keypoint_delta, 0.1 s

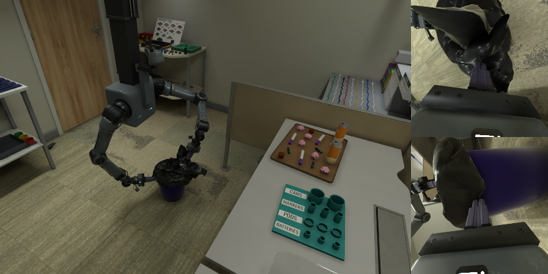R -352 1374 1432, 96 10 27, -9 100 -3, 2. L -79 1182 1476, -38 92 -13, 87 40 29, 2. Base. Camera 1581, 2 56 83, 100 -4 0

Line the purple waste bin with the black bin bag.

R500500500499504500499495500 L457499486512504508519510512 B500500500
